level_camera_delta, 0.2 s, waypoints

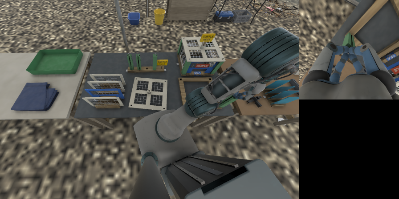R 580 581 319, 0 100 -2, 3 2 100, 3, tips 0 -14 156, 10 0 154, 0 8 156, -11 0 156. Base. Camera 1533, 0 90 44, 100 0 0

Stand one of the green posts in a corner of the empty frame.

R500505500500500500497t500526482i469495476m499469475r536495470 B500500500
